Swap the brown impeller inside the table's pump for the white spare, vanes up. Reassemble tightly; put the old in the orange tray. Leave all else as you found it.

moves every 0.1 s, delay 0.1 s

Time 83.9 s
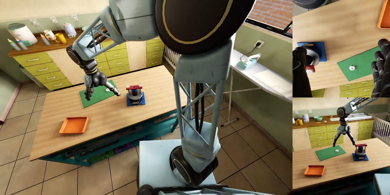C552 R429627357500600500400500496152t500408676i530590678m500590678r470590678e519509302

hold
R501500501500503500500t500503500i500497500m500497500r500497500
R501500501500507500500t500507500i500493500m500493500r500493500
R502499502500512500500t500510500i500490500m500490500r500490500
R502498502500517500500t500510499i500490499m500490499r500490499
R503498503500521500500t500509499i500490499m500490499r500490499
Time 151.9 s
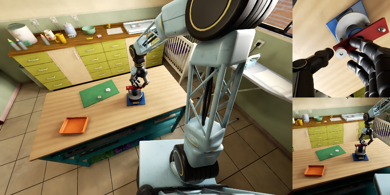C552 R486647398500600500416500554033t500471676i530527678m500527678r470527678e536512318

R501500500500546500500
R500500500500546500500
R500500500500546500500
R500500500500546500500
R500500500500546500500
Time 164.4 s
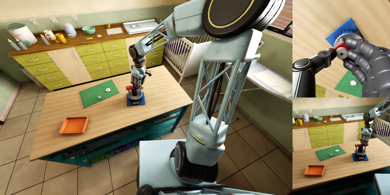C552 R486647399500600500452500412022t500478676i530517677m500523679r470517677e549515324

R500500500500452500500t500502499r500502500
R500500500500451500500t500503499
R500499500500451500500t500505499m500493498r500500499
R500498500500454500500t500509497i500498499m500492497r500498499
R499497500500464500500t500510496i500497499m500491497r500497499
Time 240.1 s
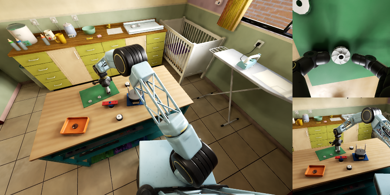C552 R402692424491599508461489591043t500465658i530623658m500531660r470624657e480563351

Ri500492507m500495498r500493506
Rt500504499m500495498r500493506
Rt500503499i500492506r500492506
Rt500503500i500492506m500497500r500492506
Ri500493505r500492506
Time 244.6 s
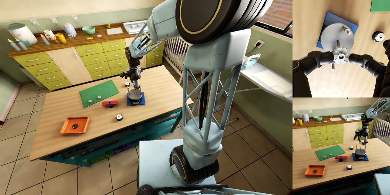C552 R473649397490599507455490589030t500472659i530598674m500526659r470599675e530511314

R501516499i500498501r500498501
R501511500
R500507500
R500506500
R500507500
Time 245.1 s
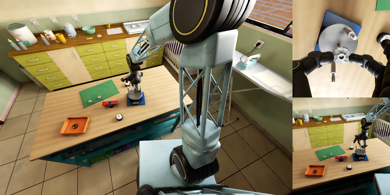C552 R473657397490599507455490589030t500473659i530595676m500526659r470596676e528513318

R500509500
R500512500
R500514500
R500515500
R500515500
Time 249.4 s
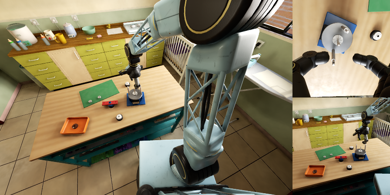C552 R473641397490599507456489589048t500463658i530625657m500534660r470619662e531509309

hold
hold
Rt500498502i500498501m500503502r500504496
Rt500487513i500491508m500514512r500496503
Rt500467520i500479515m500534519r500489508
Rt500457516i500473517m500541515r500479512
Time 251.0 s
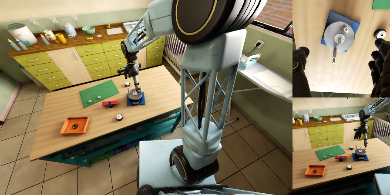C552 R472641398498600501457499590143t500415677i530582680m500581678r470582680e528511314

R494496511500503500500t500507499i500492499m500490500r500493499
R492498514500503500500t500506500i500491500m500490500r500491500
R491498518500503500500t500507500i500490500m500489500r500490500
R490498519501503500500t500507500i500489500m500489500r500489500e496509515
R488499522501503500500t500508500i500489500m500489500r500489500
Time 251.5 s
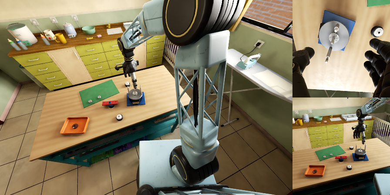C552 R469639404500600499461501592115t500426676i530569678m500565678r470569678e524515320

R488500523500503500500t500508499i500489500m500489500r500489500
R487502524500503500500t500508499i500489500m500489500r500489500
R487504524501503501500t500509500i500489500m500489500r500489500
R487506524501503501500t500509500i500489500m500495500r500489500
R488508524500503500500t500510500i500495500m500495500r500495500
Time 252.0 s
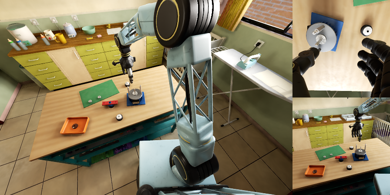C552 R462640416500600500467500594087t500438676i530552678m500548678r470552678e520521329

R488510523500503500500t500510500i500495500r500495500
R488512522501503500500t500510500i500496500r500496500
R489514521501503500500t500501500i500499500m500499500r500499500
R489516520501503500500t500508500i500495500m500495500r500495500
R490519519500503501500t500501500i500499500m500499500r500499500
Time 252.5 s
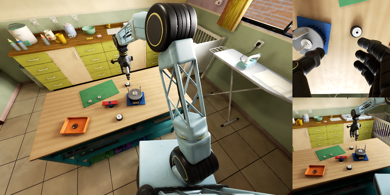C552 R456645428501600500472501596070t500450676i530544678m500543678r470544678e514530340

R491520516500503501500t500505500
R493521515501503500500t500508499i500496500m500497500r500496500
R493523513501503500500t500503500i500501500m500501500r500501500
R493524512501503501500i500501500r500501500
R495525510500503501500
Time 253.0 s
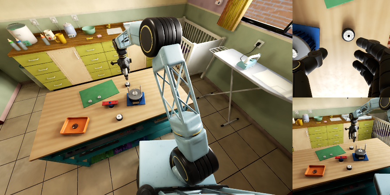C552 R451656437501600500477500597061t500457676i530541678m500541678r470541678e509539348

R496525509500503500500t500499500
R496524507501503500500
R497522506501503500500
R498519504500503500500
R498516503500503500500
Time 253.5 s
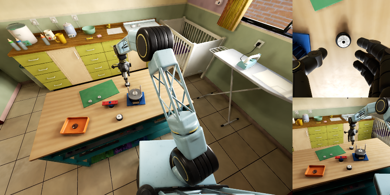C552 R449669441500600500483500598064t500456676i530543678m500542678r470542678e505548354

R499514502501503500500
R500511501501503500500
R500508501
R499506501500501501500
hold
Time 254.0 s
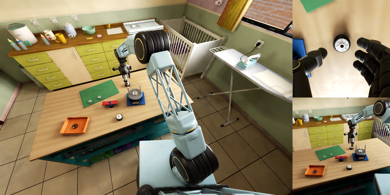C552 R448676442501600500487500599064t500455676i530543678m500542678r470542678e502551356

R501501500
hold
hold
R500500500
R500502500
R500506501
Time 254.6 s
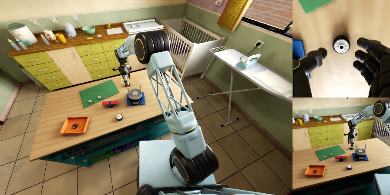C552 R448677443500600500488500599064t500455676i530543678m500542678r470542678e503552357

R500512501
R500519501
R500522501
R500521501
R500517500t500503500i500496500m500497500r500497500
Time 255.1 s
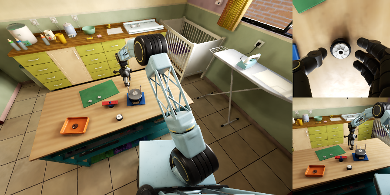C552 R448685443500600500488500599064t500455676i530543678m500542678r470542678e502555359

R500512499i500498500m500499500r500499500
R500506500t500511498i500495499m500495499r500495499
Rt500502500i500498500m500498500r500498500
Rt500505500i500496500m500497500r500497500
Rt500511498i500493499m500493499r500493499
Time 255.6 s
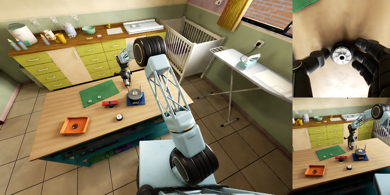C552 R448689443500600500488500599054t500461675i530538678m500539678r470539678e501558360

Rt500502500i500498500m500498500r500498500
Rt500498501i500497501m500501501r500496501
Ri500496501r500497501
Rr500496500
Ri500494500r500495500
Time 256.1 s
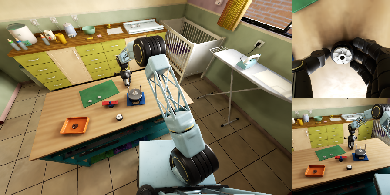C552 R448689443500600500488500599053t500462676i530532678m500539678r470533678e501558360

Ri500495500r500495500
Ri500495500r500495500
Ri500495500r500495500
Ri500495500r500495500
Ri500495500r500495500
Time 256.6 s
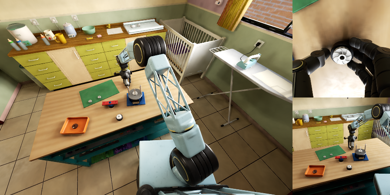C552 R448689443500600500488500599054t500462676i530525678m500539679r470526678e501558360

Ri500495500r500495500
Ri500494500r500495500
Ri500494500r500495500
Ri500494500r500500499
Ri500494500r500501500
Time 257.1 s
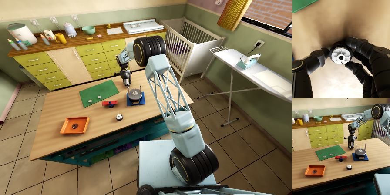C552 R448689443500600500488500599054t500461676i530517679m500539679r470520678e501558360

Ri500493500
Ri500493499
Ri500492499
Rt500510498i500493497m500495499r500496499
Rt500519495i500490495m500490498r500491497
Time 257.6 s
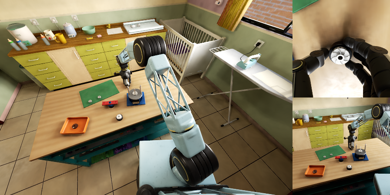C552 R448689443500600500488500599055t500460676i530513680m500539679r470521678e501558360

Rt500527492i500486493m500487497r500487496
Rt500522494i500487494m500491498r500489496
Rt500516496i500489496m500494499r500492497
hold
hold
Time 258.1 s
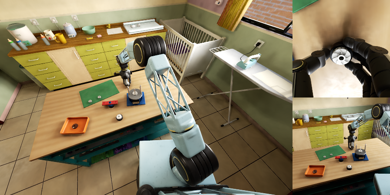C552 R448689443500600500488500599048t500464676i530512679m500535678r470520678e501558360

R500496500i500489495
R500491500
R500482500
R500473499
R501462499
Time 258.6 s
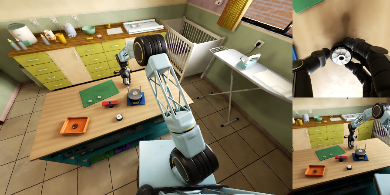C552 R448684443500600500488500599048t500464676i530512679m500535678r470520678e501556359

R502453497
R504447494t500517495m500492498r500491496
R506446488t500515496m500493499r500491497
R510448482t500518495i500488495m500492498r500490497
R513452476t500520494i500487495m500491498r500489497
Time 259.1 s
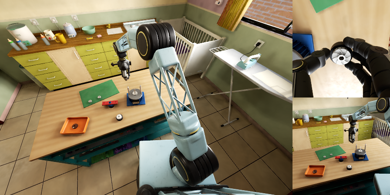C552 R450659439499600501488499599048t500464676i530512679m500535678r470520677e506544351

R517458469t500523493i500486494m500489498r500488496
R521464463
R524472458499500499500
R525480455
R526489452
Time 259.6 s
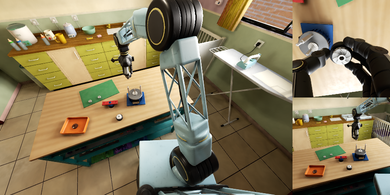C552 R460640421500600501488499599047t500464675i530512679m500535678r470519678e515525333

R526496453
R523501458
R519504466
R513504476
R508503484
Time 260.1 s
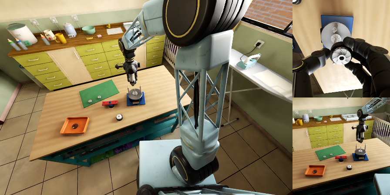C552 R472640400500600500488500599047t500464675i530512679m500535678r470519678e524513316

R504502492t500520494i500487495m500491498r500489496
Rt500515496i500490496m500493498r500492497
hold
hold
R500506499
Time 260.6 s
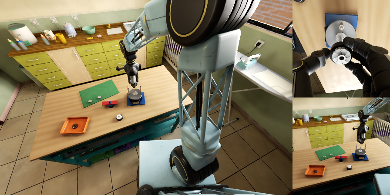C552 R473640397500600500488500599048t500464675i530512679m500535678r470520678e525511313

R499513498
R499523498
R499529500
R500530500
R501524500t500517496r500491497
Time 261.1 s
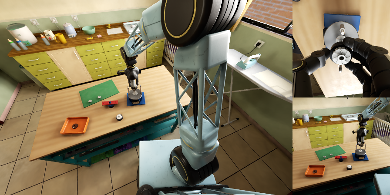C552 R473650397500600500488500599048t500464675i530512679m500535677r470520678e523513317

R501517499t500519495i500488495m500491498r500490496
R500510500t500522494i500487495m500490498r500488496
R500508500t500516496i500490496m500493498r500491497
R500509500t500515496r500492497
R501513500
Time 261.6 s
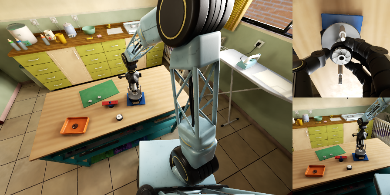C552 R473658397500600500488500599048t500464675i530512679m500535677r470519678e521516321

R500517500
R500520500
R500521500
R501517500
R500510500
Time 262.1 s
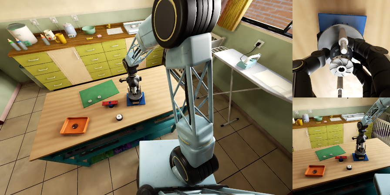C552 R473668397500600499488501599048t500464675i530512679m500535677r470519677e519519325

R500504500
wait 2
Rt500508499i500495499m500497500r500496499
Rt500501500i500500501m500500501r500500501
Rt500499500i500501500m500501500r500501500
hold
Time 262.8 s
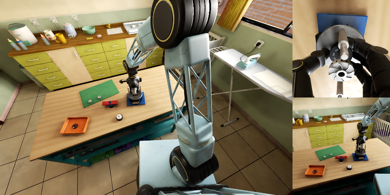C552 R473669397500600500488500599051t500462676i530513679m500536678r470520678e518520327

Rt500500499i500501499m500501499r500501499
Rt500499500i500502500m500502500r500502500
Rt500496500i500506500m500505500r500506500
Rt500491500i500514500m500509501r500515501
Rt500489500i500518499m500511501r500522500
Rt500492500i500523498r500517500
Rt500496500i500520499r500509500
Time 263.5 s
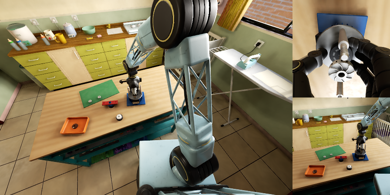C552 R473669397500600500488500599067t500454676i530525678m500544678r470534678e518520327

Rt500499500i500513500r500502500
Rt500501500i500505501m500502500
R500499500t500502500i500500501
Rt500503500
Rt500504500m500500499
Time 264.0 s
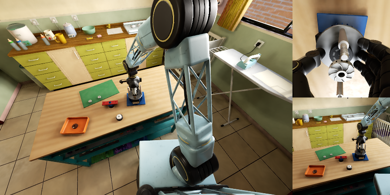C552 R473669397500600500488500599074t500451676i530544678m500549678r470543678e518520327

Rm500498500
R501499500
Rm500497500
Rm500497500
Rm500497500
Rm500497500
R500499500
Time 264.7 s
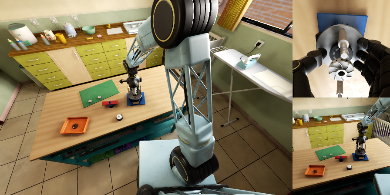C552 R473669397500600500488500599067t500455676i530543678m500545678r470543678e518520326

Rm500498500
hold
hold
R500494500
R500487499
R500477499
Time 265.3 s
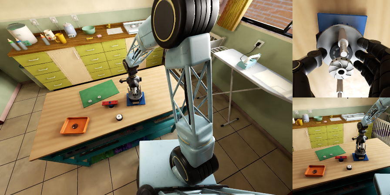C552 R473667397500600500488500599065t500455676i530543678m500543678r470543678e519519326

R500470500t500502500i500498500m500498500r500498500
R500466501t500505500i500495500m500495500r500495500
R501467501t500508500i500492500m500492500r500492500
R501475501t500511500i500490500m500490500r500490500
R500484501t500512500i500489500m500489500r500489500
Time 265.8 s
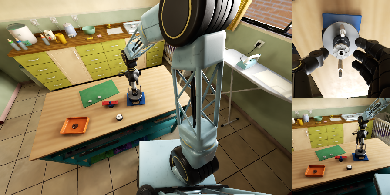C552 R473652397500600500488500599054t500460676i530537678m500537678r470537678e522514319

R500493501t500512500i500488500m500488500r500488500
Rt500512500i500488500m500488500r500488500
R500501500t500503500i500499500m500499500r500499500
Rt500510497i500495499m500495499r500495499
R500501500t500502500i500497500m500497500r500498500
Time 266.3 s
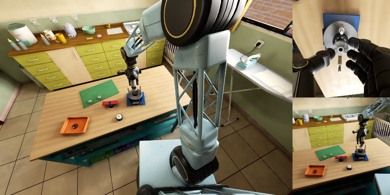C552 R473649397500600500488500599027t500474676i530524678m500524678r470524678e523513317

Rt500501500i500499500m500499500r500499500
R501501500t500509498i500495499m500495499r500495499
Rt500500501i500499500m500499500r500499500
Rt500501500i500499500m500499500r500499500
Rt500508497i500495499m500495499r500495499
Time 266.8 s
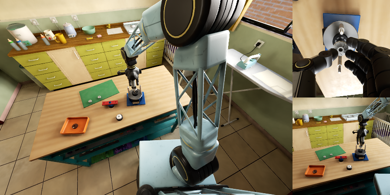C552 R473650397500600500488500599016t500480675i530519678m500520678r470520677e523514317

Rt500499500i500501500m500501500r500501500
Rt500505498i500498499m500498499r500498499
Rt500495502i500502501m500502501r500501501
hold
R500501500r500501501
R500504500
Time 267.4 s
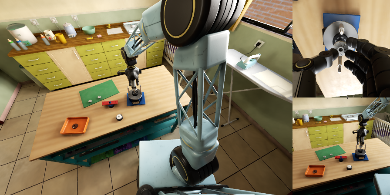C552 R473650397500600500488500599015t500481675i530519678m500519678r470519678e523514317

R500506500
R500508500
R500509500
R500512500
R500515500
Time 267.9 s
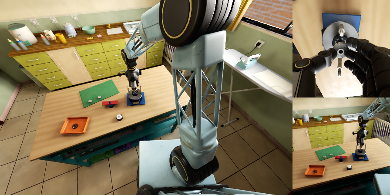C552 R473653397500600500488500599018t500479675i530519678m500520678r470519678e522515319

R500517500
R500518500
R500518500t500499501
R500518500
R500516499
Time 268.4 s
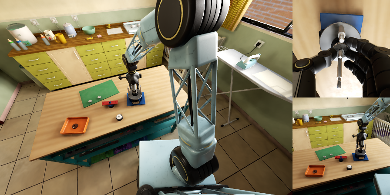C552 R473661397500600500488500599018t500479676i530519678m500519678r470519678e520517323

R500513499
R500512499
hold
Rm500503503
hold
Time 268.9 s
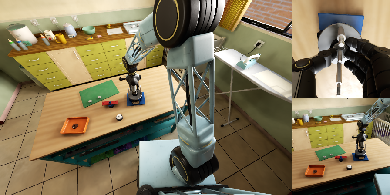C552 R472663398500600500488500599016t500478676i530519678m500517676r470519678e519518324

R500511499t500497501i500502500m500507504r500502500
R500506499t500493501i500506500m500512504r500506500
R500499499t500488500i500509500m500517504r500509500
R500487499t500483500i500511500m500523504r500511500
R501473500t500485500i500511500m500525502r500511500
R501461500t500489500i500511500m500511499r500512500
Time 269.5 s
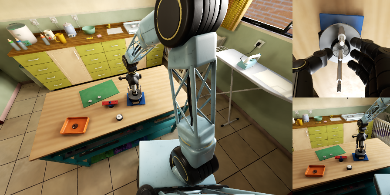C552 R473660397500600500488500599046t500466676i530530678m500535680r470530678e520517322

R501458500t500491500i500511500m500505498r500511500
R500464500i500508500r500508500
R499473499m500500499
R496482495
R493489489
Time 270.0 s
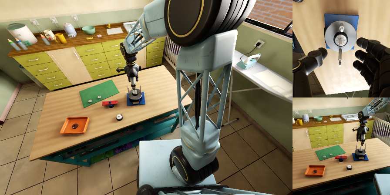C552 R473642397500600500488500599064t500456676i530542678m500543678r470542678e525512314

R487494479
R482498470
R477503462
R474507458
R473511457
